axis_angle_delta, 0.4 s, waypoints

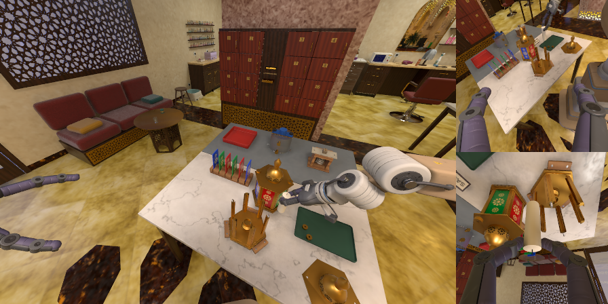R 388 -272 299, 53 24 -82, -42 91 0, 22, tips 0 -19 146, 0 20 146. L 323 300 480, 28 -78 -56, -96 -21 -19, 126, tips 0 75 146, 0 -74 147. Base. Camera 99 -13 766, 77 -12 -63, -15 -99 0

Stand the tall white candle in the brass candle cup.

right position: 3.6 10.0 -0.5; rotation: 0.12 0.78 -0.62 0.3; gripper: 0.7; thumb: 0.0 1.1 -0.4; index: 0.0 -1.7 -0.6
left position: 0.0 0.2 0.0; rotation: -0.62 -0.71 -0.33 0.1
base: 0.0 0.0 0.0
